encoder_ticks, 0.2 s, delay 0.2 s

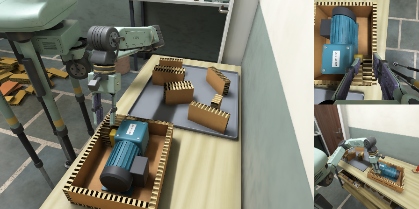R joints -9 107 61 115 67 88 -15, 441 -384 1031, -5 -35 -94, -99 16 -1, 33. Torso joints 597. Base. Camera 630 -869 1490, -4 77 -63, 100 4 0
1946,3266,2742,3351,2809,3045,1882,33,597,0,0,2048

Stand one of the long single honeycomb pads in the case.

1857,3273,2704,3317,2815,3120,1941,33,597,0,0,2048
